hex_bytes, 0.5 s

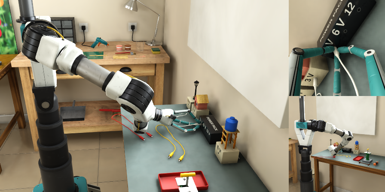R 270 677 1150, 93 33 15, -32 95 -5, 7, tips 0 -13 198, 6 4 198, -7 5 198. Camera 703, 0 41 91, 100 -1 0

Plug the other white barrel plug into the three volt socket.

80481E7BE800801800F538007A581987E84083378C840832
